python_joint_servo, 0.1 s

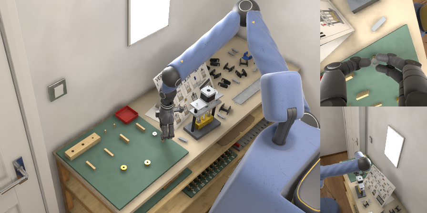R joints 116 30 -125 123 -60 9 31, 622 -121 910, -2 2 -100, -84 54 3, 11, tips 0 -18 158, 15 14 160, -15 16 160. Torso joints 664. Base. Camera -219 916 2334, 47 -56 -68, -73 -69 6
arm.servo_j([2.033, 0.527, -2.186, 2.148, -1.039, 0.159, 0.540])
arm.gripper.move(0.011)
arm.move_thumb(0.000, -0.018, 0.158)
arm.move_index(0.015, 0.014, 0.160)
arm.move_middle(-0.015, 0.016, 0.160)
torso.move(0.664)
base.move(0.000, 0.000, 0.000)

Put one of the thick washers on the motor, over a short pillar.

arm.servo_j([2.124, 0.574, -2.183, 2.187, -1.063, 0.233, 0.461])
arm.gripper.move(0.007)
arm.move_thumb(0.000, -0.017, 0.158)
arm.move_index(0.015, 0.012, 0.159)
arm.move_middle(-0.015, 0.015, 0.159)
